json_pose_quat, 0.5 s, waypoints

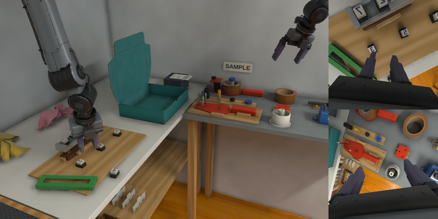R 593 -131 269, 26 31 -91, 36 -91 -21, 94. L 85 543 91, 24 20 -95, 65 -76 1, 36. Base. Camera -627 100 593, 88 22 -43, 22 -97 -4
{"right": {"position": [0.593, -0.131, 0.269], "rotation": [0.136, -0.964, -0.164, -0.158], "gripper": 0.094}, "left": {"position": [0.085, 0.543, 0.091], "rotation": [0.052, -0.926, -0.343, -0.147], "gripper": 0.036}, "base": [0.000, 0.000, 0.000]}

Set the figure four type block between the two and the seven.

{"left": {"position": [0.062, 0.460, 0.072], "rotation": [0.097, -0.753, -0.640, -0.118], "gripper": 0.039}}
